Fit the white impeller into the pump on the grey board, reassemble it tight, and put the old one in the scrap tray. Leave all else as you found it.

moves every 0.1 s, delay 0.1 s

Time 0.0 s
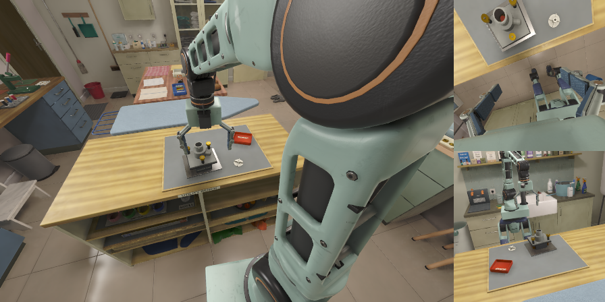C544 R486596351500600500599500517138e523501275

hold
B505503500
B516509500
B530516500
B540522500
B543524500
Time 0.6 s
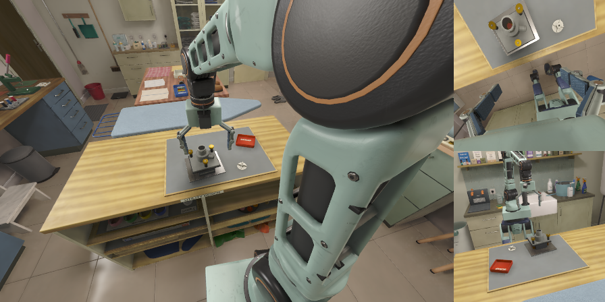C544 R486596351500600500599500517138e525501273

B538521500
B527515500
B512507500
hold
hold
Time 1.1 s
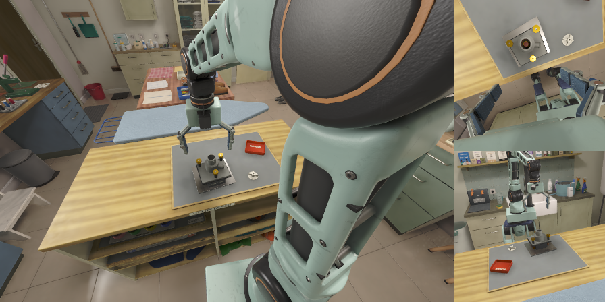C544 R486596351501600500599499517138e524501275

hold
hold
hold
hold
R501504502500504500460
R502508503500509501460
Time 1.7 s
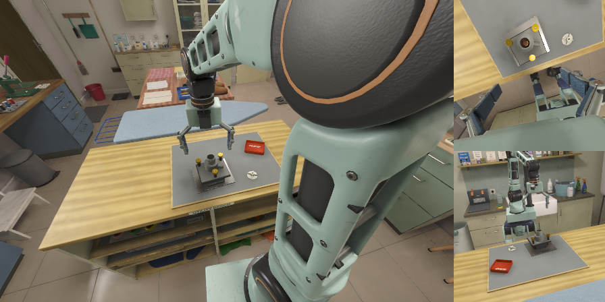C544 R486596351500600500599500516138e523502276

R503512505500513501460
R503513506500515500460
R503514506500516500460
R503514506500517500460
R504514505500517500460
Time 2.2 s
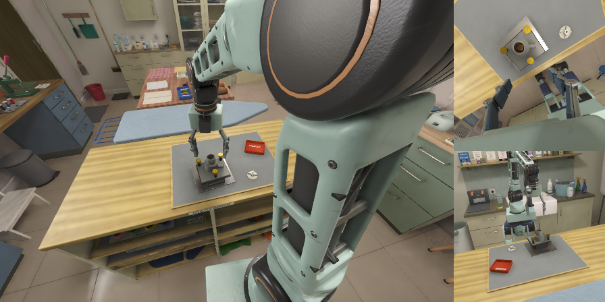C544 R488603354500600500599500489079e522502279

R503515506500516500463
R503514506500516500500
R503513506500516500500
R503511505500513500500
R502508504501509500500
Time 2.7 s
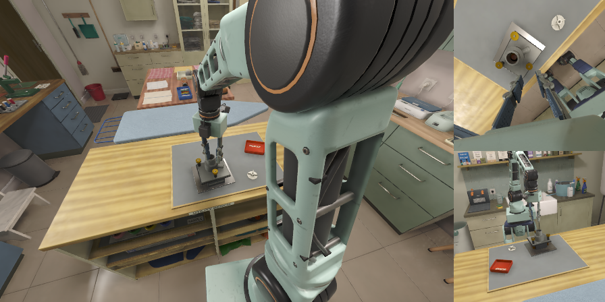C544 R489610357500600499593500462035e519503283

R501504502501505500500
R501502500500502500500
hold
R500500500
hold
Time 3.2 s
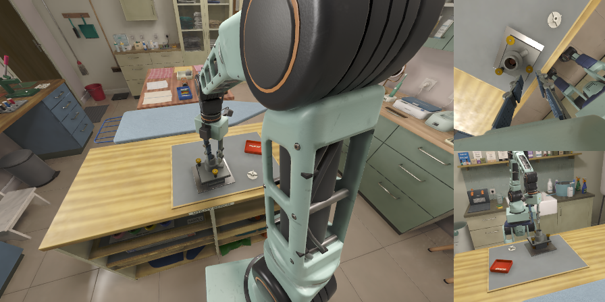C544 R490612358500600500589500454035e519504284

R500503500
R500509500
R500517500
R500522500
R500523500
R500520500
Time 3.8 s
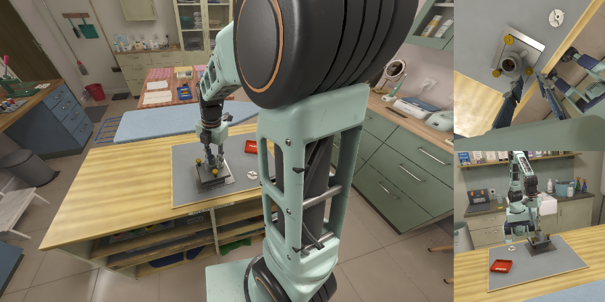C544 R490620358500600500589500454035e517505288

R500515500
R500509500
R500504500
hold
hold
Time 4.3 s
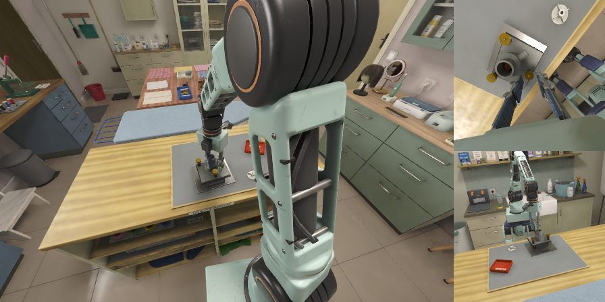C544 R490626358500600500589500454035e515506290

R500503500
R499506500500499500500
R499509500
R500511500500500500494
R500510500
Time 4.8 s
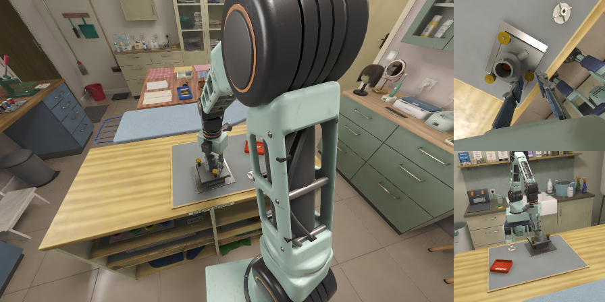C544 R490629358500600500589500454035e515507291

R500507500
hold
hold
R500500500500500500486
hold
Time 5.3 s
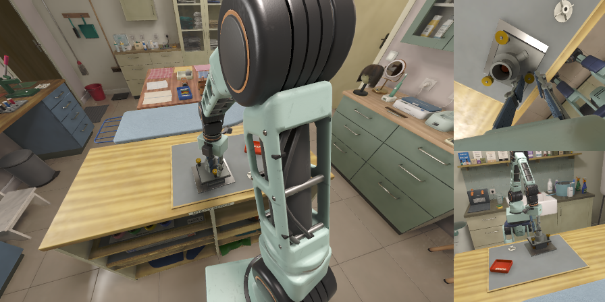C544 R490631358500600500589500454027e514508293

hold
hold
hold
hold
R500500500500499500500
